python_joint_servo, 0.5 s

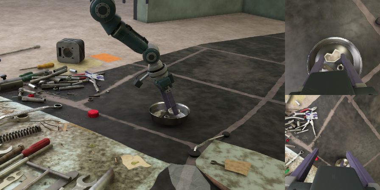R joints 81 -5 -85 68 -100 92 -108, 345 52 386, 0 0 -100, 0 -100 0, 80. L joints 2 -4 -86 48 -5 -31 21, 62 -89 41, 9 -37 -93, -94 -35 5, 48. Torso joints 22. Camera -1267 44 624, 93 -2 -37, -1 -100 2
right.servo_j([1.422, -0.092, -1.480, 1.181, -1.748, 1.611, -1.879])
right.gripper.move(0.080)
left.servo_j([0.027, -0.077, -1.502, 0.846, -0.079, -0.545, 0.364])
left.gripper.move(0.048)
torso.move(0.022)

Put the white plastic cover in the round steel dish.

right.servo_j([1.422, -0.090, -1.480, 1.184, -1.748, 1.611, -1.878])
left.servo_j([0.026, -0.117, -1.497, 0.747, -0.092, -0.486, 0.372])
left.gripper.move(0.045)
